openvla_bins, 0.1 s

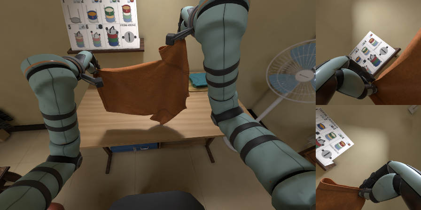R 75 -224 381, -6 9 99, -6 -99 9, 0, tips 14 33 105, 18 41 105, 4 40 106. L -227 -132 441, -5 14 99, 6 99 -14, 0, tips 12 -32 105, 19 -43 106, 2 -42 106. Base. Head -5 42. Camera 1415, 1 -68 -73

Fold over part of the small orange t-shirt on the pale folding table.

128 131 123 130 128 128 0 128 128 128 128 128 128 128 128 128 129 131 124 130 127 129 0 128 128 128 128 128 128 128 128 128 128 128 128 128 128
